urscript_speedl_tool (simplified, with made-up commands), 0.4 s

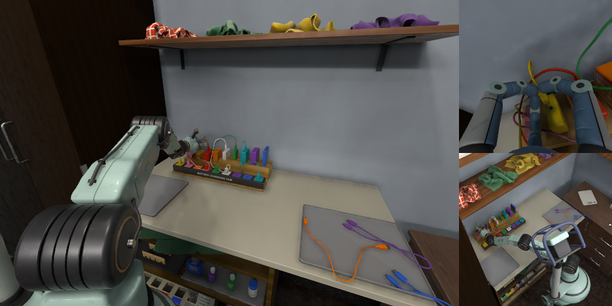R -172 425 1132, 37 21 90, 45 81 -37, 4, tips 0 -4 132, 12 7 132, -11 5 131. Base. Camera 551, 0 40 92, 100 0 0

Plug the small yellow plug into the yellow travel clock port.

speedl(in_tool([-0.008, 0.015, 0.002, 0.00, 0.00, 0.00]), a=5)
rq_move(254)
set_thumb([0.000, 0.000, 0.000])
set_index([0.000, 0.000, 0.000])
set_middle([0.000, 0.000, 0.000])
set_base([0.000, 0.000, 0.000])
